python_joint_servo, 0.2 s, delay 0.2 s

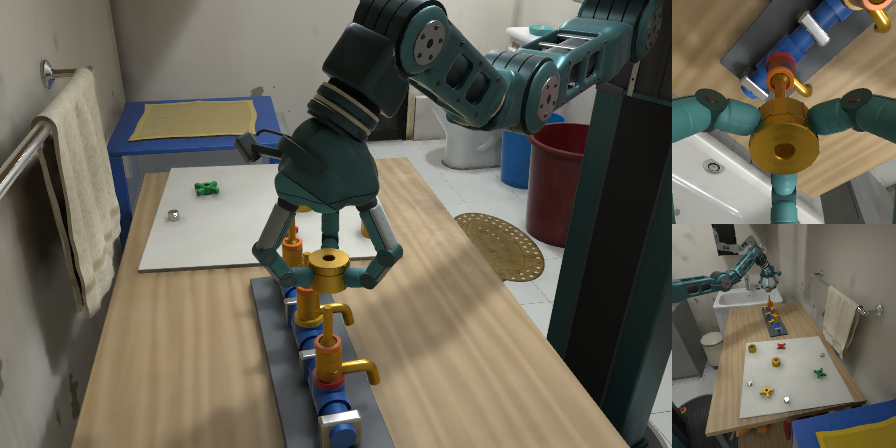R joints -17 78 43 -13 -83 -163, 707 169 182, -1 0 -100, -100 5 1, 34, tips 0 -25 136, 22 13 136, -22 13 136. Torso joints 552. Base. Camera 968 602 504, -47 -75 -46, -85 53 0
arm.servo_j([-0.300, 1.361, 0.747, -0.226, -1.451, -2.839])
arm.gripper.move(0.034)
arm.move_thumb(0.000, -0.025, 0.136)
arm.move_index(0.022, 0.013, 0.136)
arm.move_middle(-0.022, 0.013, 0.136)
torso.move(0.552)
base.move(0.000, 0.000, 0.000)

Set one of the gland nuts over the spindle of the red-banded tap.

arm.servo_j([-0.306, 1.340, 0.746, -0.230, -1.424, -2.833])
arm.gripper.move(0.019)
arm.move_thumb(0.000, -0.012, 0.127)
arm.move_index(0.001, 0.002, 0.122)
arm.move_middle(-0.001, 0.002, 0.121)
